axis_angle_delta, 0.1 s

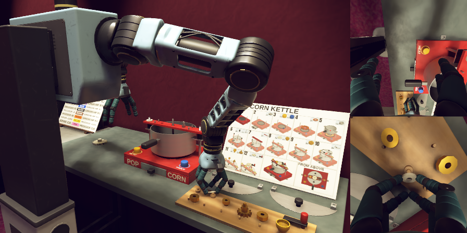R 311 -328 847, -1 3 -100, -70 71 2, 23, tips 19 -18 131, 19 21 131, -19 8 127, -19 -8 127. L 286 65 1052, 0 0 -100, 100 0 0, 112, tips 19 66 131, 19 -66 131, -19 -66 131, -19 66 131. Base. Camera -400 -687 1301, 79 56 -25, 57 -82 -1

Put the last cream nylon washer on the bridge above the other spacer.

right position: 0.0 0.0 0.4; gripper: 0.8; thumb: 0.0 0.5 -0.1; index: 0.0 -0.7 -0.2; middle: 0.0 0.5 0.2; ring: 0.0 -0.5 0.2
left position: 0.0 0.0 0.0; thumb: 0.0 0.0 0.0; index: 0.0 0.0 0.0; middle: 0.0 0.0 0.0; ring: 0.0 0.0 0.0
base: 0.0 0.0 0.0
